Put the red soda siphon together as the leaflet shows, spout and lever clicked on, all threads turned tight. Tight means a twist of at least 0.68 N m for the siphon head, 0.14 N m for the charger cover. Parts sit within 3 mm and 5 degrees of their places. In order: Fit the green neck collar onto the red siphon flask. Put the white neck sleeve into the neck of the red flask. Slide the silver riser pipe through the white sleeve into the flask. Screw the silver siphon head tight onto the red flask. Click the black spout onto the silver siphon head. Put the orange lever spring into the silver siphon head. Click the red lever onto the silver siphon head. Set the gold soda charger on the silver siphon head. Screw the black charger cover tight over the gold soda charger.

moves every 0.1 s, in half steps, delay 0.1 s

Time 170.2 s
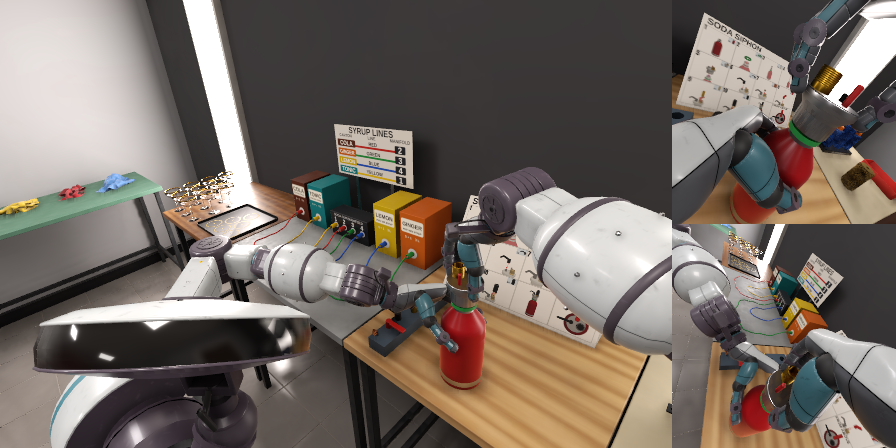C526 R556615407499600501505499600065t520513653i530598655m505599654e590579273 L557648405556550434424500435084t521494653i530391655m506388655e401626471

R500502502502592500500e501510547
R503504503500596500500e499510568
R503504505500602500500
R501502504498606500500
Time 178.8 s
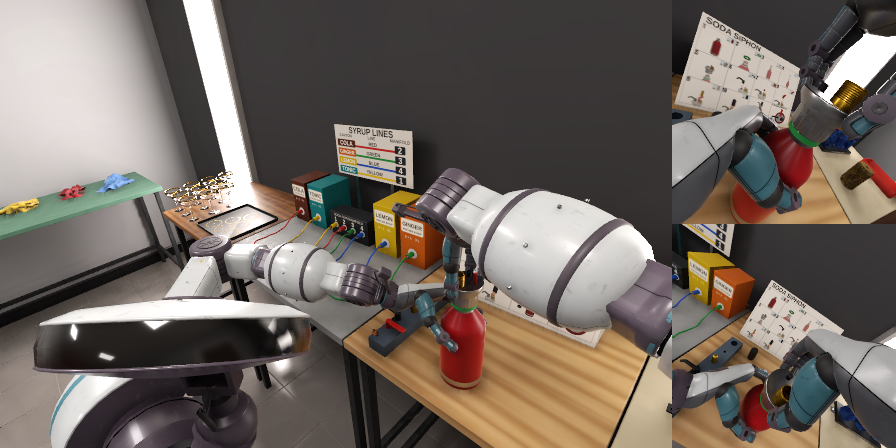C526 R557615407498600502573500569065t521513653i531598655m506598654e588576284 L557648405556550433423500436084t521494653i530392655m506388655e401625471

R502500500500516500500
R500500502500514500500
R500500500500510500500
R500500500500508500500
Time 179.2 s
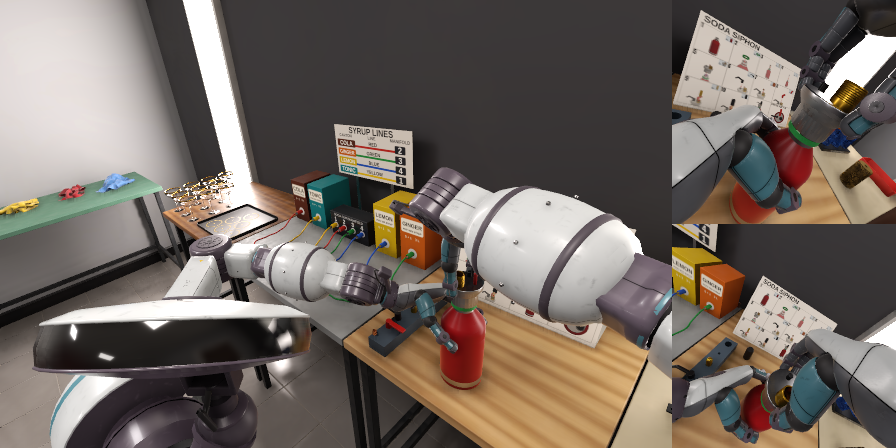C526 R557615407498600502578500563065t518513653i531598655m506599654e587575286 L557649405555550433423500436084t520494653i530392655m506388655e401625471

R502500500500508500500t511532496
R500500500500510500500
R500500500500510500500
R500500500500510500500
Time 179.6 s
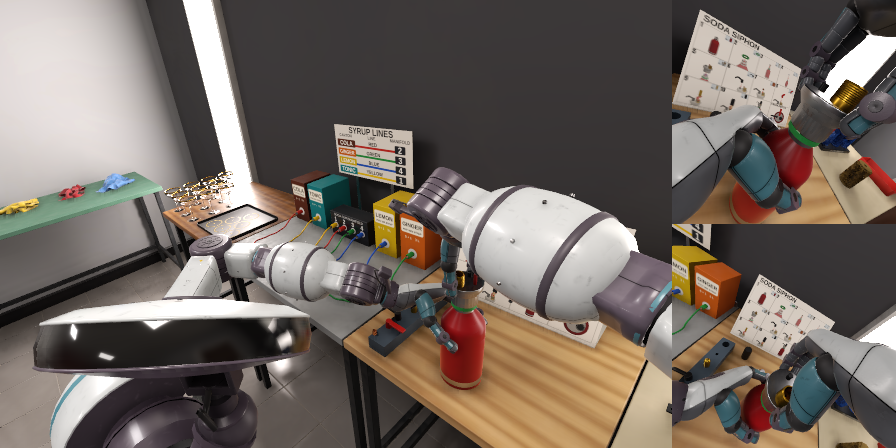C526 R557615407498600502580500560065t518513653i531598655m506599654e587574287 L557648405555550433423499437084t520494653i530392655m506388655e401625471

R500500500500510500500t512532495i497481496 Lt504469498
R500500500500498500500 L500500500500500500500
Rt513532495i497481497
hold
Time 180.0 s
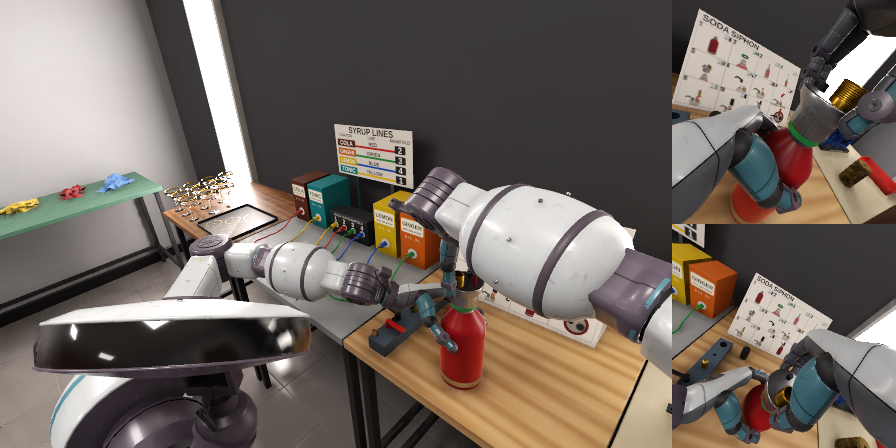C526 R557615407498600502579500561065t520513653i530598654m506599654e587575286 L557648405554550432422499438083t520494653i530392655m506388655e401624471

hold
hold
R500500502500510500500
R500500502500516500500
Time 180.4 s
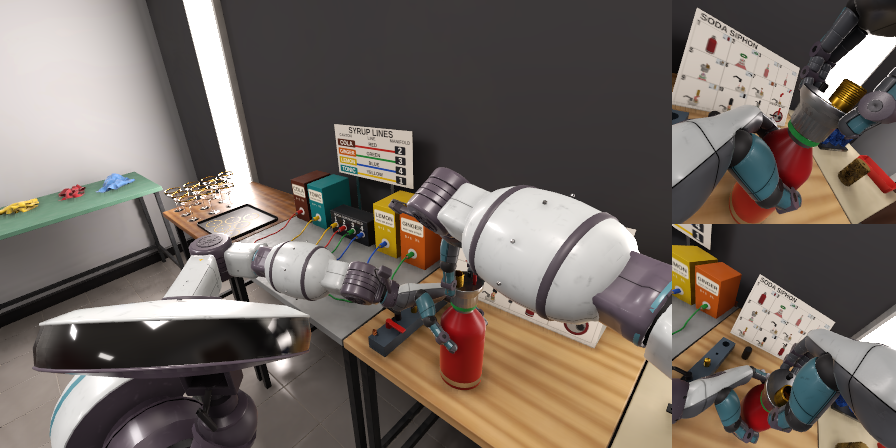C526 R557615407498600502579500561065t521513653i530598655m506599654e587575287 L557648405554550432422499438083t520494653i530392655m506388655e401624471

R500500502500520500500 Lt505469498
R500500500500520500500
R502500500
hold
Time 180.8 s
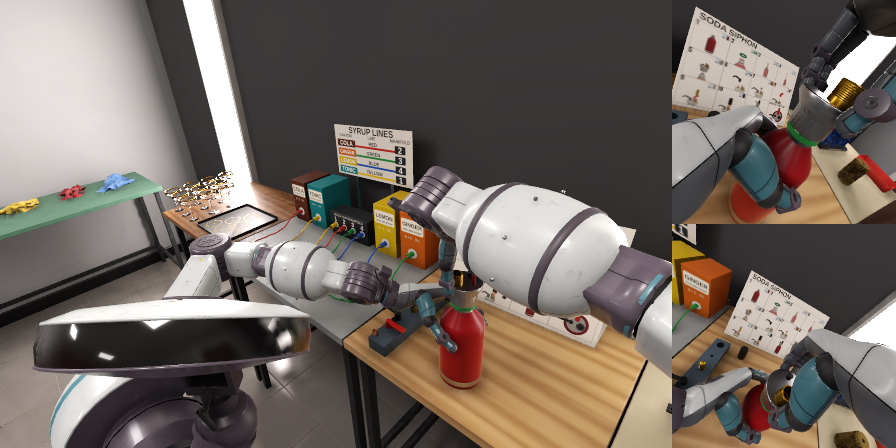C526 R557615407498600502585500553065t520513653i530598655m506599654e586573289 L557649405553550431421499438083t520494653i530392655m506388655e402624471

Rt512532495m500489498
hold
Lt507469497
Rt507516499i499490499m500494499 Lt503484500i500509500m499507499
Rt499500500i500499500m500499500 Lt499500500i500501500m500501500
Rt500499500i500501500m500501500 Lt500501500i500499500m500499500
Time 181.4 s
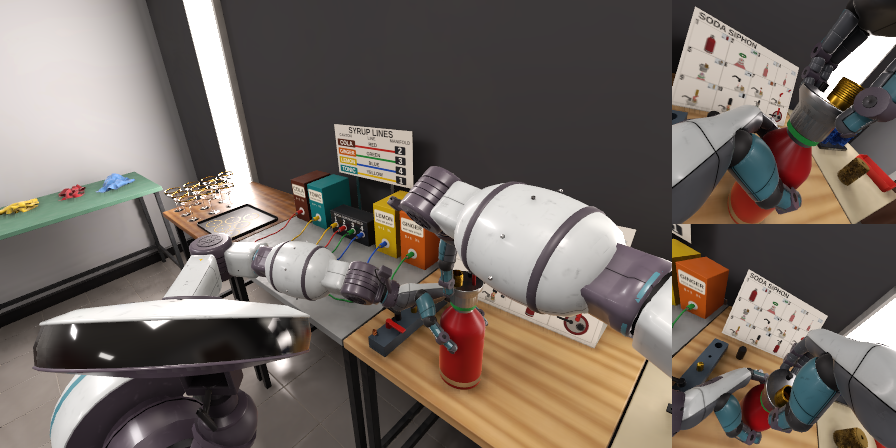C526 R557615407498600502585500553067t520511653i531598655m506599654e586573289 L557649405553550431421499438085t520495653i530392655m506388655e402624471

hold
R500500500500504500500t501501500i500501500m500502500 Lt500499500i500499500m500499500
Rt501500500i500501500 Lt500500501i500499500m500499500
Rt501496500i499505500m500505500 Lt500504500i500495500m500495500
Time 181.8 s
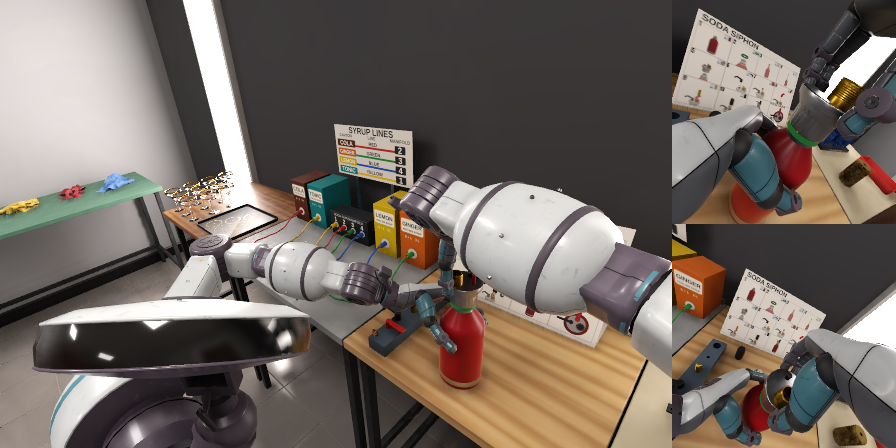C526 R557615407498600502586500551070t519510653i531600655m506601654e586573289 L557649405554550432422499437088t520497653i530390655m506386655e401625471

Rt502496500i499509500m500506500 Lt501508500i499489500m500490500
Rt502498500i499506500 Lt501511500i499489500m500489500
Rt501501500 Lt501508500i500492500m500494500
Rt500502500 Lt501503500m500499500
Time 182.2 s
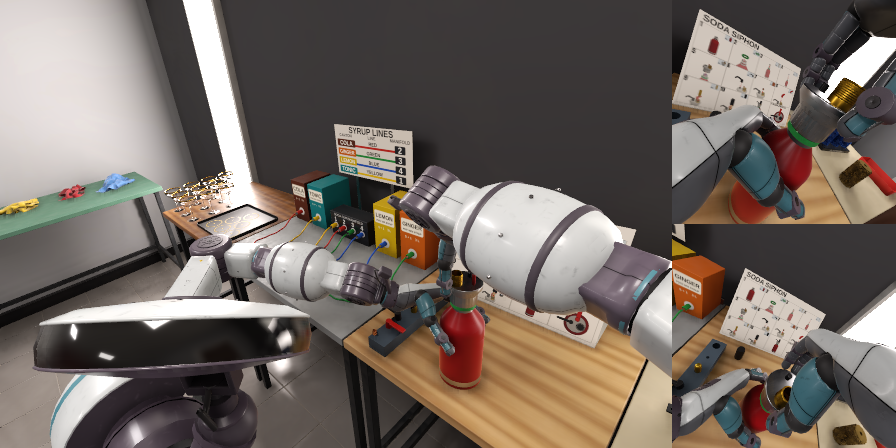C526 R557615407498600502586500551079t521507653i530607655m506606654e586573289 L557649405555550433422499437111t521508653i530378655m506375655e401625471

Rt500502500i500499500 Li500499500
Lm500501500
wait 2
L489490513
L478480526
L465468540
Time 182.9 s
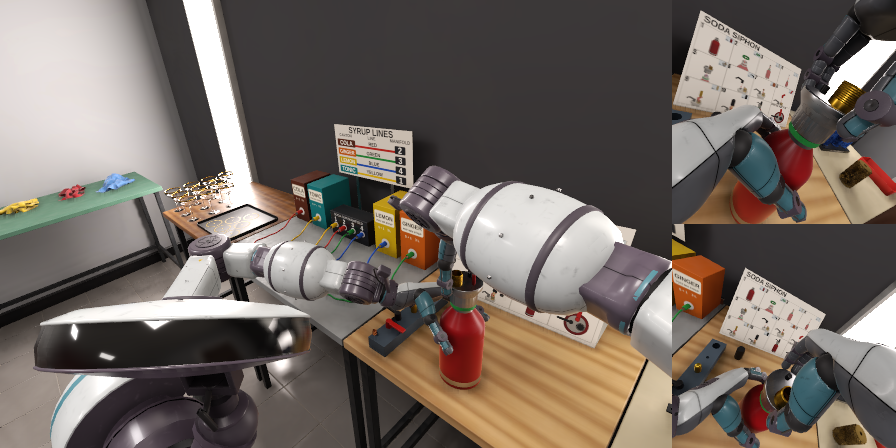C526 R557615407498600502586500551078t521508653i530607655m506607654e586573289 L555647407555550433423500437111t521508653i530377655m506376655e398623471

Rt500501500 L460464545
L459464549e440466490
Re498496499 L464468544e447470486
L475476533e461478491
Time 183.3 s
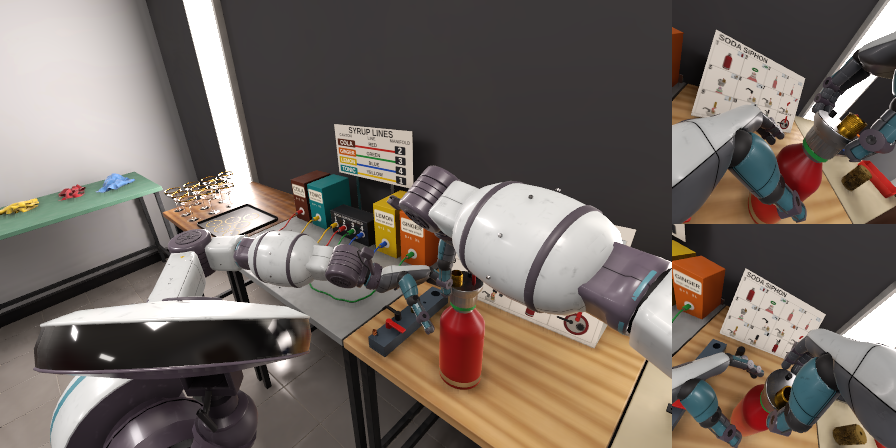C526 R557615407498600502586501551077t521509653i530607655m506607654e586573289 L547640417555550433423499437111t521508653i530377655m506376655e387618470

L486484520
L494496508
hold
hold
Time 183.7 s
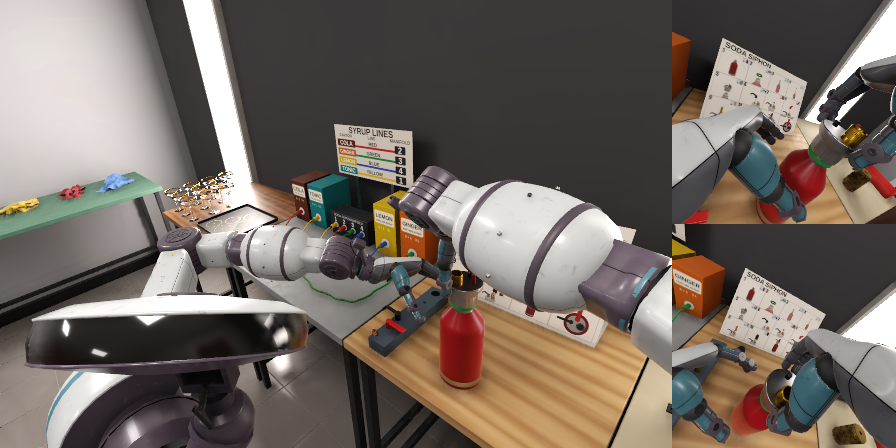C526 R557615407498600502586500551077t521509653i530607655m506607654e586572289 L545638419555550433422499437111t521508653i530377655m506376655e384616469

L500500500
hold
Lm500502500
R500500500 Lt500501500i498498500m500520497
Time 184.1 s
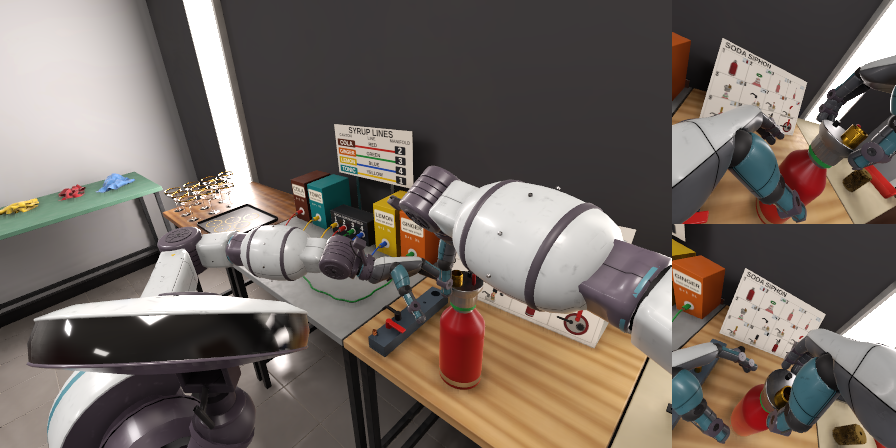C526 R557615407498600502586500551077t521509653i530607655m506607654e586572289 L545638419555550433422499437110t521508653i530377655m506377655e384616469

Lt500504499i495496499m500551480
Lt500505499i493495499m502562453
Lt500505499i494496499m503544446
Lm502518466
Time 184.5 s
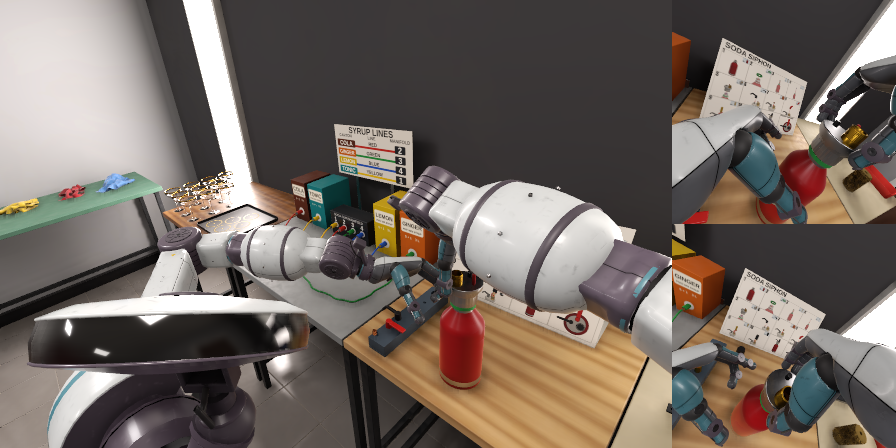C526 R557615407498600502586500551077t521509653i530607655m506607654e586572289 L545638419555550433422499437086t521513652i523371653m508442611e384616469

hold
Lm500501493
hold
hold
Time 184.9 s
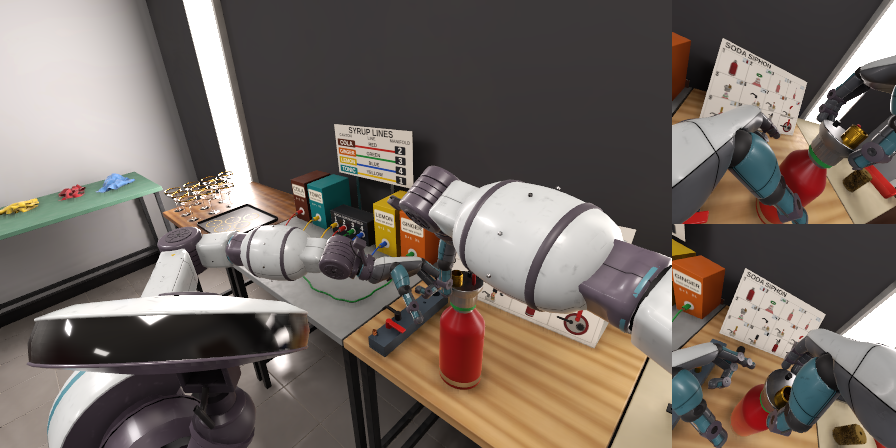C526 R557615407498600502586500551077t521509653i530607655m506607654e586572289 L545638419555550433422499437085t521514652i522371653m508445594e384616469

hold
R500480500t500498500i500502500m500502500 L499500502502500501500t500493502i500509502e500506502
R501456498t500495500i500505500m500506500 L496502507505500505500t500489502i500512502
R506438490503500503500t500492500i500509500m500509500 L491504513508500508500t500487501i500514501
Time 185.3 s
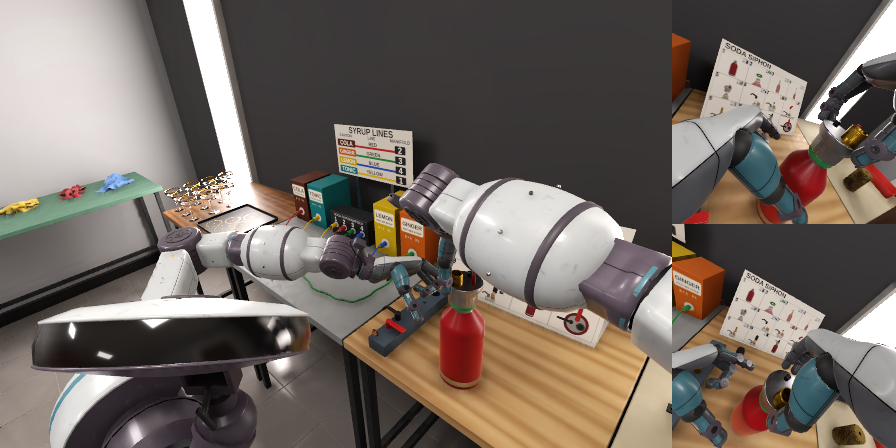C526 R557612407498600502586501551081t521507653i530609655m506609654e585572289 L545639420554552433423499437076t521508653i522379654m508445593e384617469

R514428482510498506500t500490500i500510500m500510500 L489498515511498510500t500488500i500512500
R527454467517496512500t500489500i500511500m500511500 L486504518516498513500t500491499i500511500
R536478456527494516500t500489500i500510500m500510500e540568414 L486504520518500514500t500491500i500510500
R542504452530494521500 L487506522518500516500t500490500i500510500
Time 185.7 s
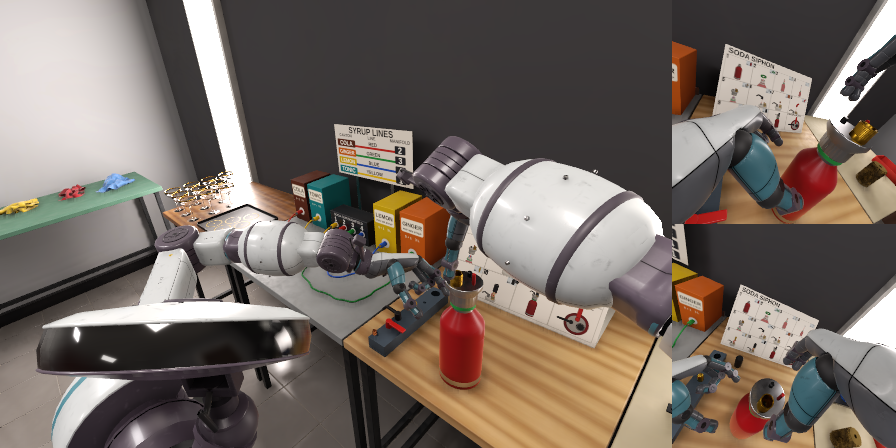C526 R561601402491599513585500553109t521494653i530623655m506622654e588576278 L542639424550562439423500436054t522494653i522394654m508445593e383614469

R540518455530494521500t500497500 L487508522517498518500t500489500i500511500
R532532463531494523500 L485508522517498518500t500489500i500511500
R522542472531494523500 L484504525518500516500t500490500i500511500
R517554479531494523500 L485504524518500516500t500490500i501511500
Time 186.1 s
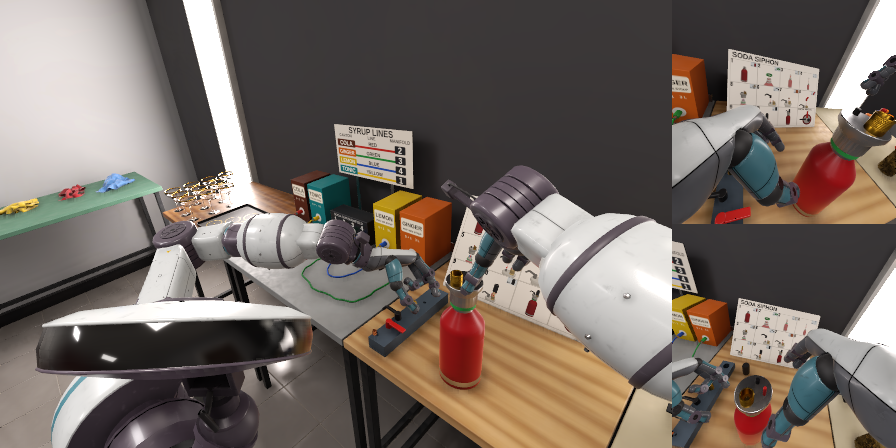C526 R567606395477591533582500557114t521490653i530626655m506625654e593594258 L539641429543574448424499435035t522481653i522407654m508446593e383611468

R515562484529494524500 L485506524518498516500t500491500i501511500
R511566487529494526500e499578414 L487508522518498516500t500490500i501510500
R510568489529494526500 L485506522518500516500t500490500i500504500
R510568489531494525500 L485504522519500518500t500494500
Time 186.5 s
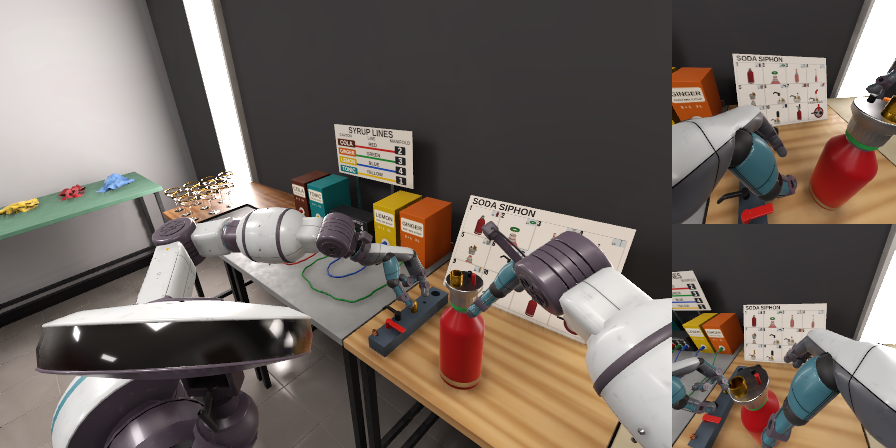C526 R569618393461578549580501560114t521491653i530625655m506625654e593609242 L535643434535584459424499435017t521470653i523419655m508446593e384608468

R510570489531494525500 L485506522519498518500t500495499i501507499m500500499
R510570489531494525500 L487508522518498516500t499500500i500501500m501500500e512476499
R508568492529494524500 L487508522516498516500t500497500i500501500m500500501
R501562498524496521500 L485506522516500516500t500494499i500504499m500500499
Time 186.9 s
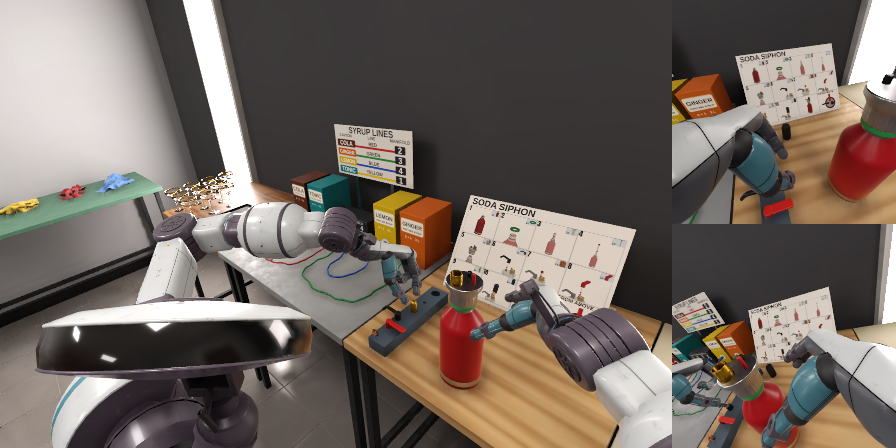C526 R570631391448559562577500564114t521491653i530625655m506625654e590623228 L532645440526592470425499433012t521466653i523421654m509446593e386604468

R493554506518496516500e491532482 L485508522519500518500t502484496i503515496m500500496
R487536514511498510500 L485508524519500518500t500499500i500499500m499500500
R487520516 L485508522518498516500t500496500i500501500m500501500
L485508522518498516500t499507502i498490502m500500502
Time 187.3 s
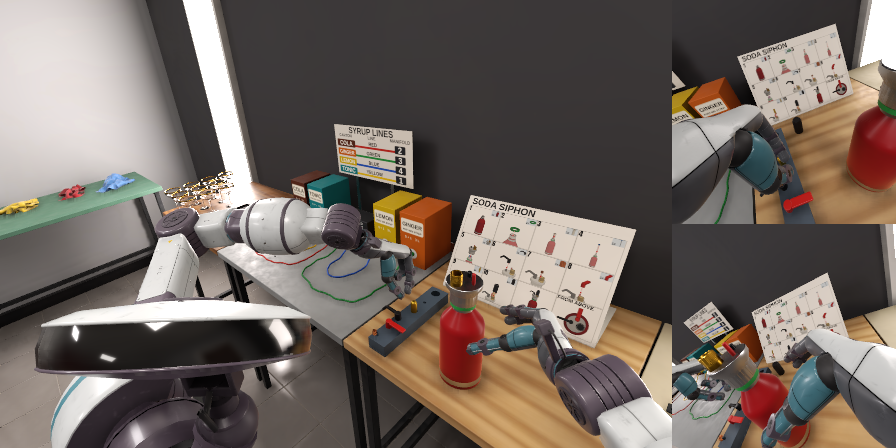C526 R568639394443550566576500565114t521491653i530625655m506625654e589628227 L529646445515597482426499433002t522459652i524426653m508446592e388602468

L487510522518498516500i499495501
R500500500 L490512517516498515500
L491518513511500512500m500500501
L494524508506500507500
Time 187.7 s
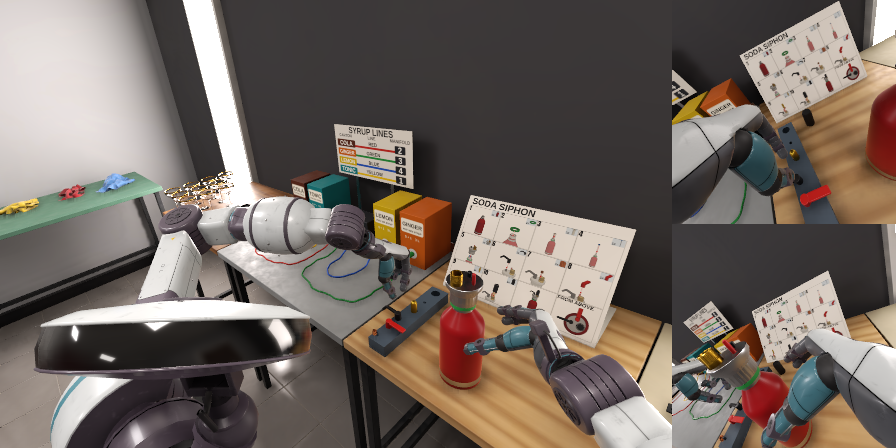C526 R568639394443550566576500565114t521491653i530625655m506625654e589628227 L526649449506600493426500432009t521462653i523421654m509446593e391600468

L497528505
L500522502t500501500
L500514500
hold
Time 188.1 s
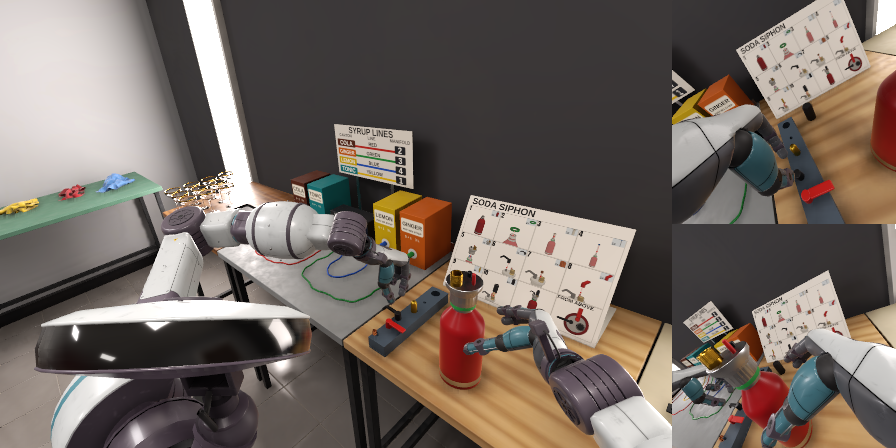C526 R568639394443550566576501565114t521491653i530625655m506625654e589628227 L525653450505600494427500432009t521463653i523421654m509446593e392602469

hold
hold
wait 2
R489508513 L500522498502496501500e504498501
R478518526 L500544498502494501500e507504502
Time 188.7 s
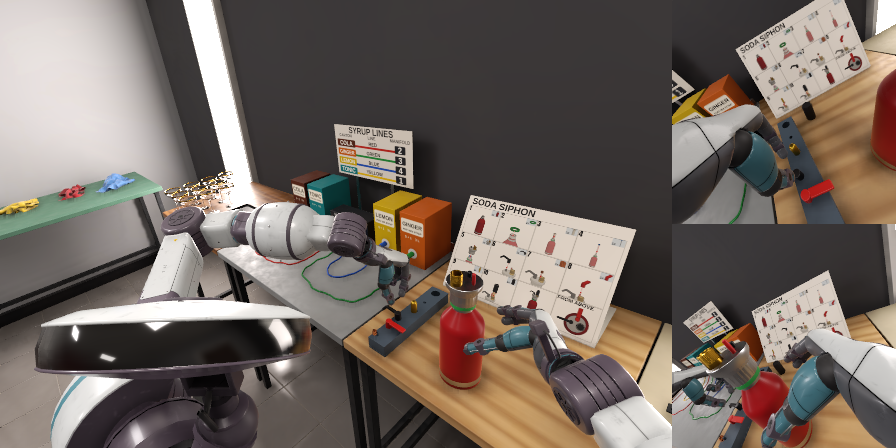C526 R568639394443550566576500565114t521491653i530625655m506625654e590628228 L525654450505600494427500432009t521463653i523421654m509446593e392602469

R470526536502500500500 L500558498e507512502
R468528539e512520540 L500556500500498500500
R466530537 L502546500
R468522535 L501528498
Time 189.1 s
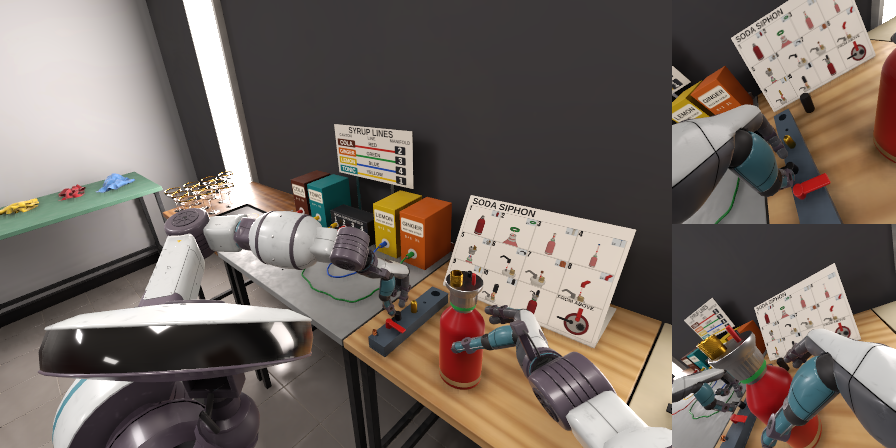C526 R562644402443549566576500565114t521491653i530625655m506625654e592632237 L525665450505600495429500430010t521463653i523421654m509446593e393603469

R474526527 L500520498
R484514518
R492508510 Lt500503501
hold
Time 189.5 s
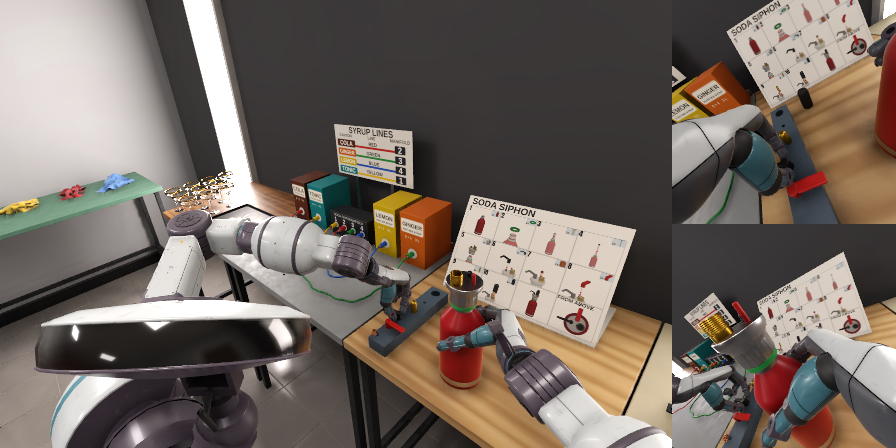C526 R557648407443549566576500565114t521491653i530625655m506625654e593636242 L526668450505600495429500430007t521461652i523421654m509446593e393605469

hold
Lt500504501
hold
Lt500505501
hold
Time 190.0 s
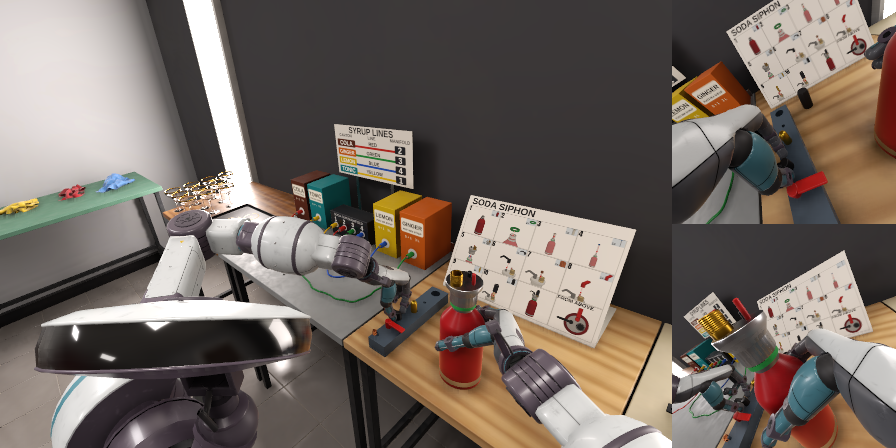C526 R557648407444549566576500565114t521491653i530625655m506625654e593636242 L526667449505600495429500430008t521462653i523421654m509446593e393605469

Lt500499501i500501501
L500502498t500496501i500503501
Lt500496500i500504500
L500502498t500499500i501506500
Lt500497499i500503499
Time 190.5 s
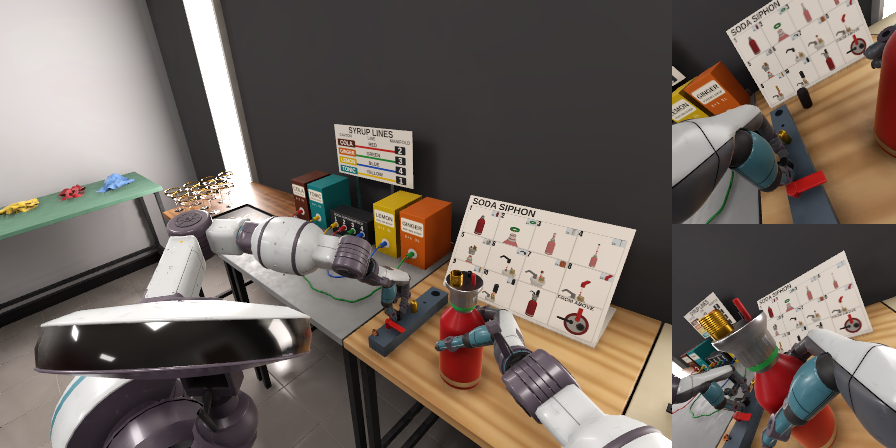C526 R557648407444549566576500565114t521491653i530625655m506625654e593636242 L526668449505600495429500430004t521459654i523423655m509446593e393605469

Lt501491497i501509497m500500498
Lt502483495i502515495m500501496
Lt502480493i503519493
Lm500500496
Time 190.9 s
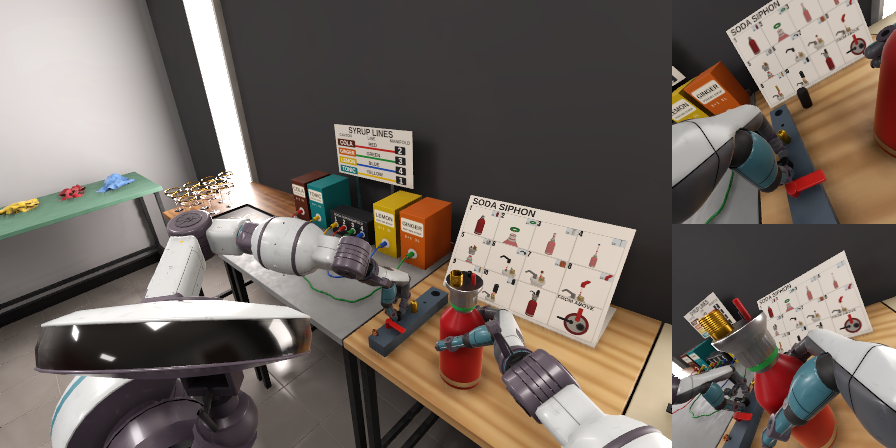C526 R557648407444549566576500565114t521491653i530625655m506625654e593636242 L525668449505600495429500430002t521458653i524425655m509446590e393605469

Lt503481494i503518494m500500496
Lm500500496
Lm500500496
hold
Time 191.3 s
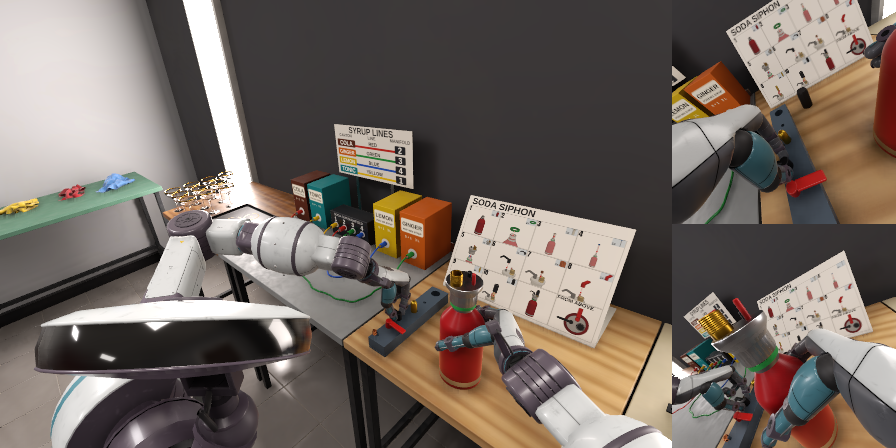C526 R557648407444549566576500565114t521491653i530625655m506625654e593636242 L525668449505600495429500430001t521457653i524425655m509446586e393605469

Lm500500496
hold
Lm500500496
hold
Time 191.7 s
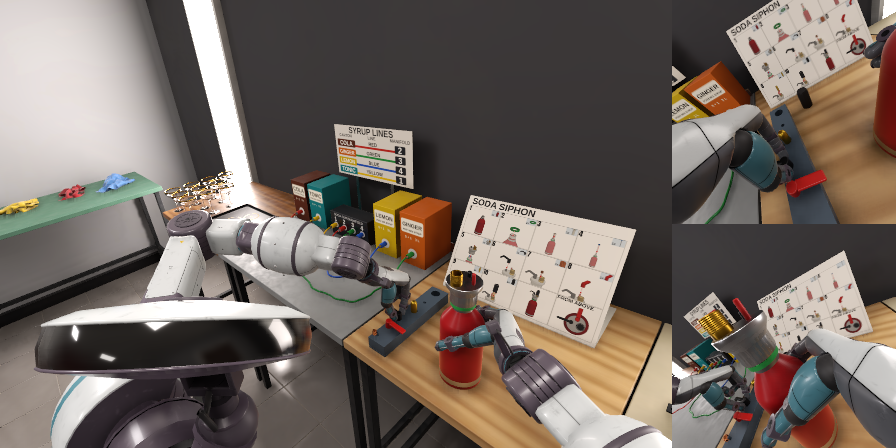C526 R557648407444549566576500565114t521491653i530625655m506625654e593636242 L525668449505600495429500430001t521457653i524425655m509446581e393605469

Lm500499498
hold
Rt500501500m500498500 L500496500
Rt500505500i500496500m500494500 L500478500
R500500500498500499500t500508500i500493500m500491500 L500456500
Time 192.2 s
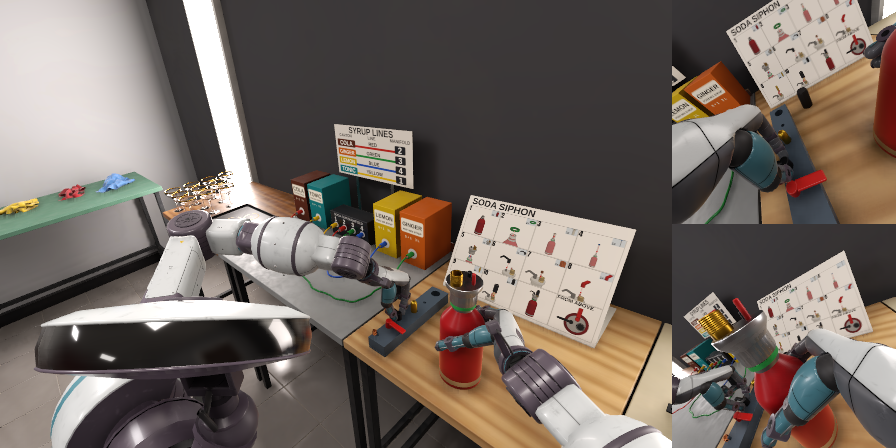C526 R557648407444549566576500565113t521491653i530625655m506624654e593636242 L525667449505600495429500430002t521457653i524425655m509445579e393604469

Rt500510500i500491499m500490500 L502440500
Rt500510500i500491499m500489500 L503434497
Rt500510500i500490500m500489500 L507436494500506500500
Ri500490500m500494500 L510440489500514500500
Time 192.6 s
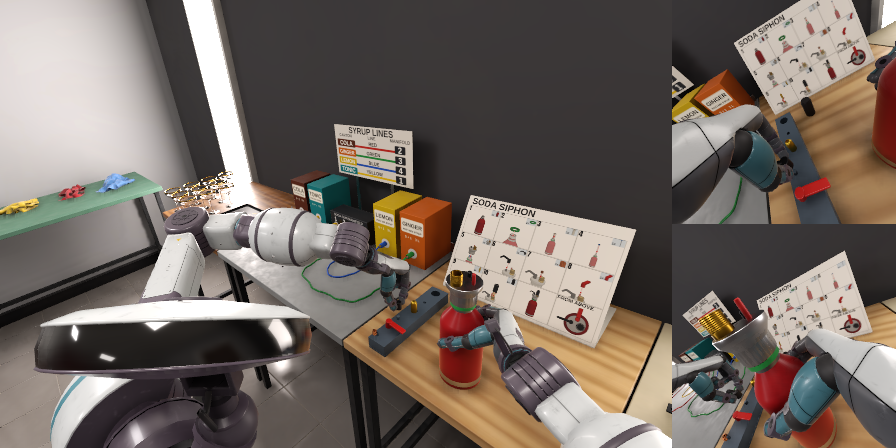C526 R557648407444551566576500565089t521503653i530613654m506612654e594636243 L526655449505600495428500430002t521457653i524425655m509445579e393601469

Rt500501500i500499500m500499500 L515444484500524500500e503476495
Rt500512501i500494501m500497500 L520446481502534501500
Rt501524500i500487500m500493499 L523446478502538501500
Rt501533498i500480499m500489499 L523448476500538500500
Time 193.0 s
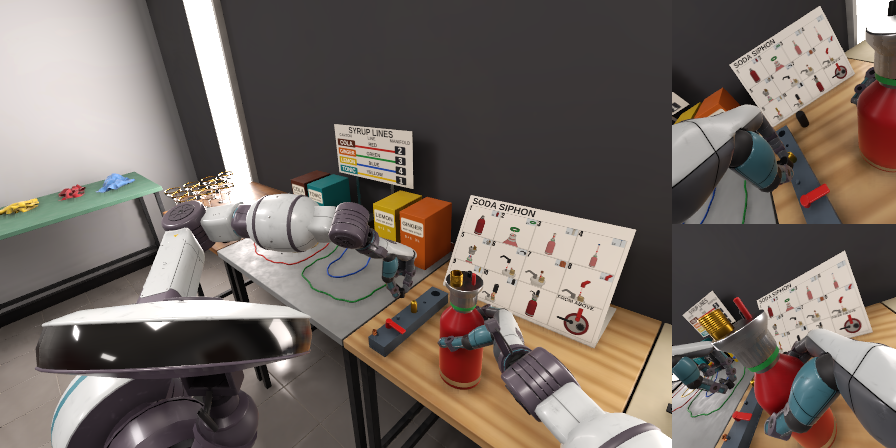C526 R557648407444551566576500565087t521504653i530611655m506612654e594636243 L529644445503600496417500445002t521457653i524425655m509445579e395596468

Rt501531498 L523448476500538500500
Rt501531498i499480499m500488499 L525446475502540500500
L525446475502540500500e522484499
L525446475500538500500e522482499
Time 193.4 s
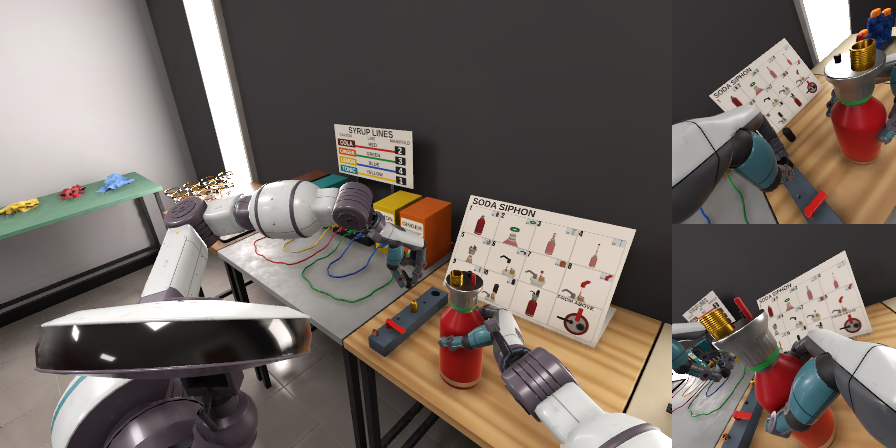C526 R557648407444551565576500565085t522505653i530610654m506611654e594636243 L534633440502600496405501470002t521457653i524425655m509445579e399594468

L525448475500538500500e527486500
L525448475500538500500e535488500
L525452475500538500500e535490500
L526450473500540500500e539488499
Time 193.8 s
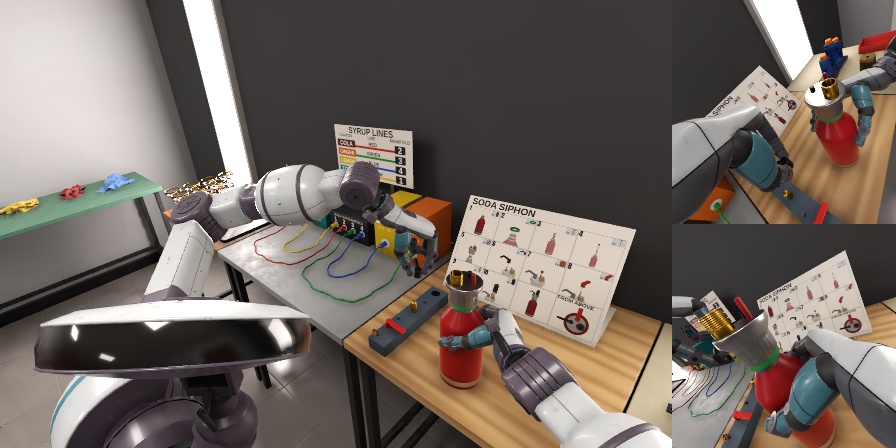C526 R557648407444551565576500565085t522505653i530610654m506611654e594636243 L538623435500600497400500496002t521457653i524425655m509445579e405591467

L528454470500540500500
L531456467502538500500
L533462467502538500500
L532462465500538500500t504482494m500499500
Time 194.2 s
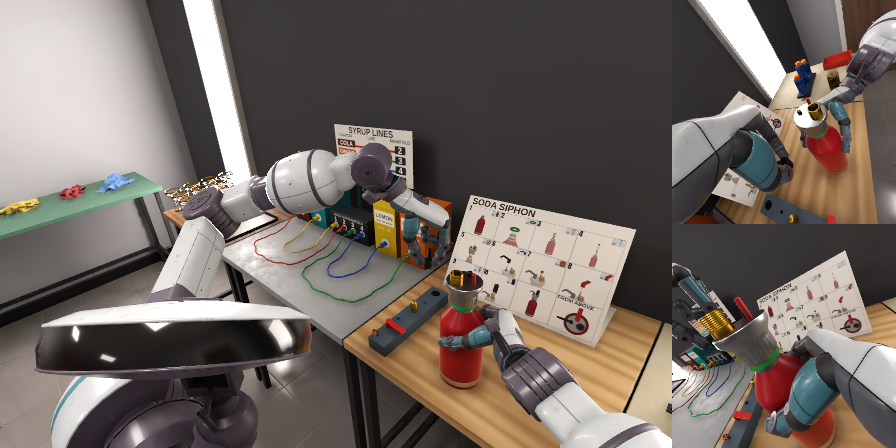C526 R557648407444551565576500565085t522505653i530610654m506611654e594636243 L544613429500600498403500524002t521457653i524425655m509445579e416589467

L534464465500538500500
L536468462500538500500e562490491
L537472460501538498500
L539472459501538498500
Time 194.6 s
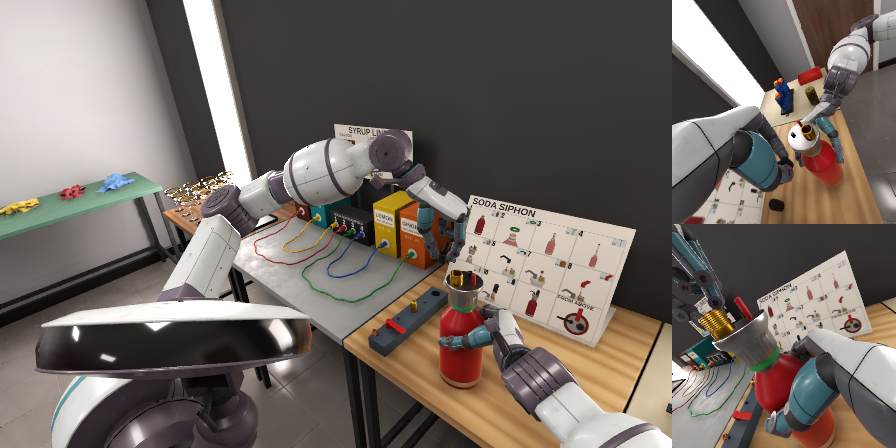C526 R557648407444551565576500565085t522505653i530610654m506611654e594636243 L551606422500600499413500549002t522457653i524425655m509444579e428588465

L539474459502540500500
L539476459500538500500
L534488465500532500500e564496482
L526500473500526500500
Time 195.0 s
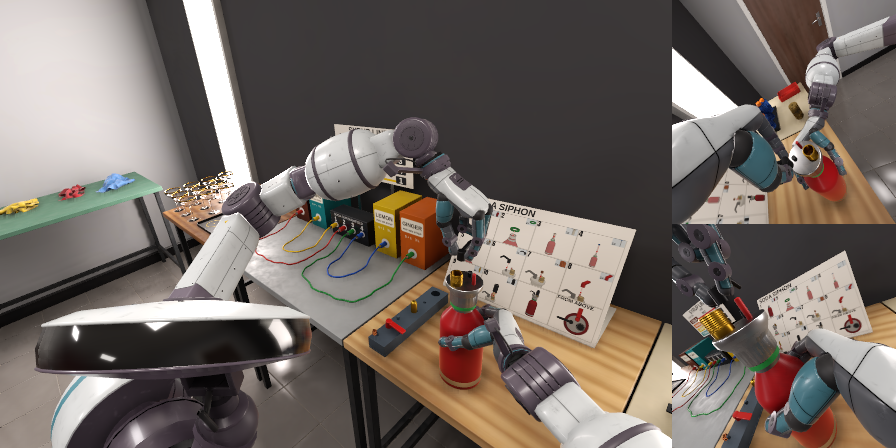C526 R557648407444551565576500565085t522505653i530610654m506611654e594636243 L559601413501600499429501571002t522457653i524425655m509444579e443588461

L515514484
L505520495
L500516500500500500500
hold
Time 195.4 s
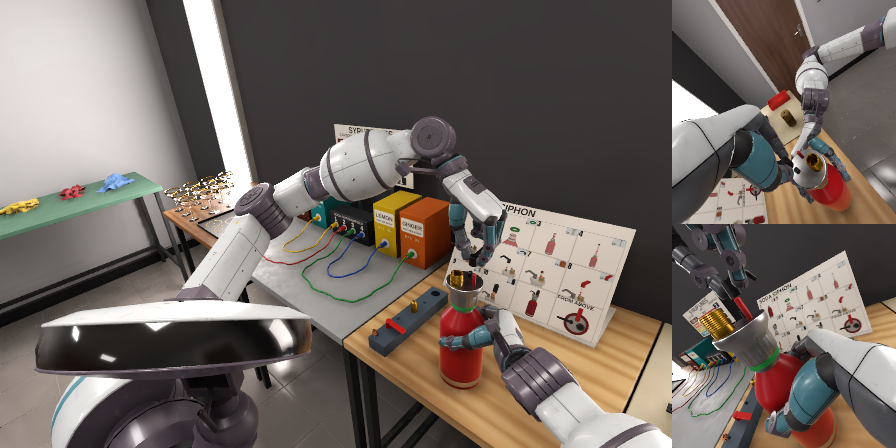C526 R557648407444551565576500565085t522505653i530610654m506611654e594636243 L561604410500600500436500577002t522457653i524425655m509444579e447589461

L500500500
hold
hold
L496504501496502501500
L492508502494504500500
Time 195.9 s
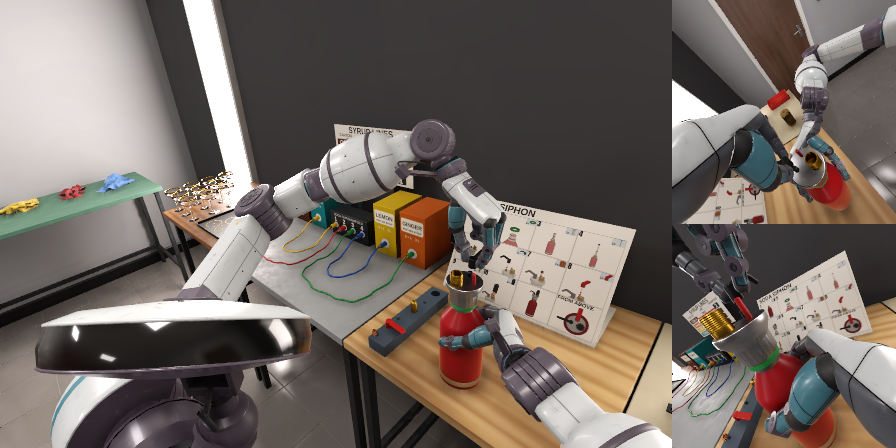C526 R557648407444551565576500565085t522505653i530610654m506611654e594636243 L561604410500600499436501577002t522457653i524425655m509444579e446590461

L493510504494504500500
hold
L500502500498502500500
L500500498
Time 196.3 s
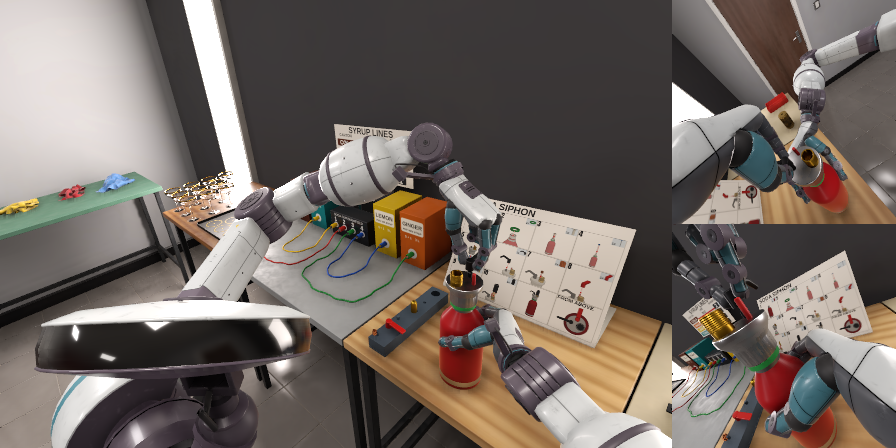C526 R557648407444551565576500565085t522505653i530610654m506611654e594636243 L560605411500600496438503578002t522457653i524425655m509444579e446592462

hold
hold
hold
hold
L500500500498496499500
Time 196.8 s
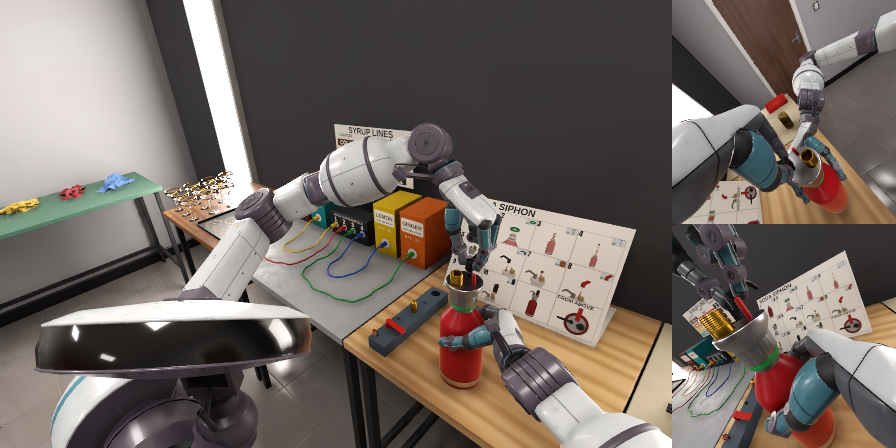C526 R557648407444551565576500565085t522505653i530610654m506611654e594636243 L560606411500600496438504579002t522457653i524425655m509444579e446592462

L500498500496492499500
L500500500496492499500
L500500498498496499500
hold
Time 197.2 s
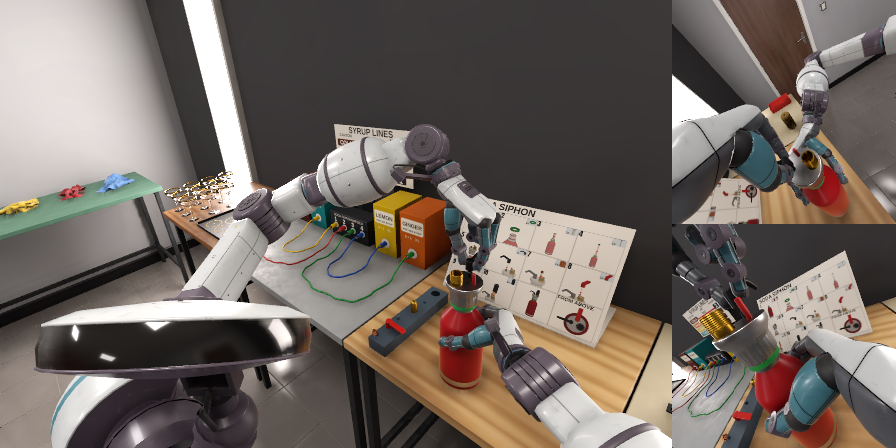C526 R557648407444551565576500565085t522505653i530610654m506611654e594636243 L560606410501600493435506576002t522457653i524425655m509444579e444593463

hold
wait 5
L502500501500502502500
hold
L502502500502502500500
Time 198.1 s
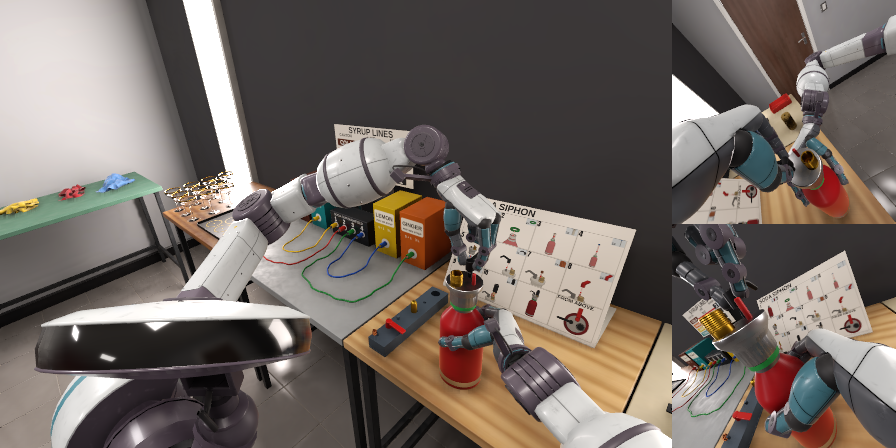C526 R557648407444551565576500565085t522505653i530610654m506611654e594636243 L560605411501600493435506576002t522457653i524425655m509444579e445593462

L500506498
L498510499
L500512500
L500512500
